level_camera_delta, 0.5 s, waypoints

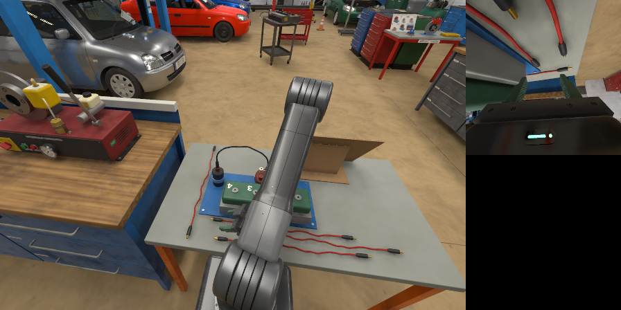R -24 732 426, -70 64 32, -42 0 -91, 67. Base. Camera 802, 0 67 75, 100 0 0

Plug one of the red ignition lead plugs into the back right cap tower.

R465527513500500499500 B500500500
